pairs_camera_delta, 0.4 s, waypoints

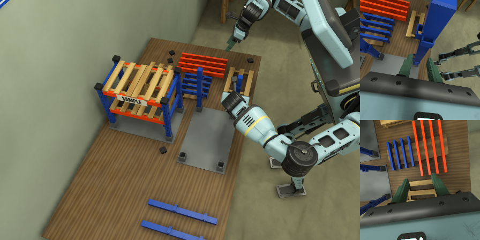R 249 -380 1432, -38 51 77, 23 -76 61, 54. L 255 -100 1276, 24 -16 96, 95 22 -20, 35. Base. Camera 1198, -4 -57 -82

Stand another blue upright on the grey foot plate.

R: position x=+0 y=+0 z=+0 | L: position x=-55 y=+96 z=-52 rotation rx=-1.4 ry=-13.6 rz=+21.7 grip=+11 | base forward=+0 left=+0 turn_left=+0.0
